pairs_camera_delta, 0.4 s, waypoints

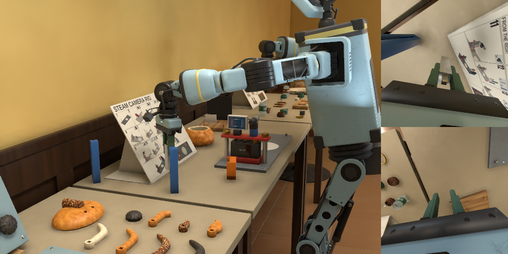R 396 -212 2327, 0 97 22, -39 21 -90, 27. L -75 84 1519, 1 98 22, -46 -19 87, 23. Base. Camera 1376, -2 -97 -22

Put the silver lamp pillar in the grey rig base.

R: position x=+0 y=+0 z=+0 | L: position x=+63 y=-30 z=+87 rotation rx=+0.5 ry=+23.4 rz=+4.7 grip=-23 | base forward=+0 left=+0 turn_left=+0.0
